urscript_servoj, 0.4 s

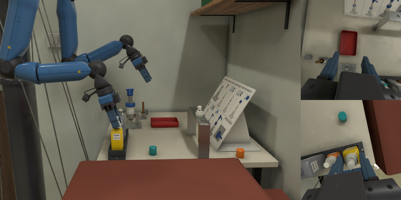R joints -2 -26 119 -2 -75 6, 343 -213 140, 31 -2 -95, -6 -100 0, 41. L joints -5 -8 124 0 -85 0, 480 181 259, 50 -5 -86, -9 -100 0, 56. Torso joints 829. Base. Camera 449 -1266 466, 3 98 -22, 100 -3 -1
servoj([-0.0321, -0.4521, 2.0816, -0.0282, -1.3149, 0.0996]) # right
rq_move(143) # right
servoj([-0.0844, -0.1392, 2.1565, 0.0029, -1.4898, -0.0079]) # left
rq_move(103) # left
set_torso([0.829])
set_base([0.000, 0.000, 0.0000])

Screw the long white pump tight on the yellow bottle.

servoj([-0.0136, -0.2636, 1.9697, -0.0052, -1.6921, 0.0404]) # right
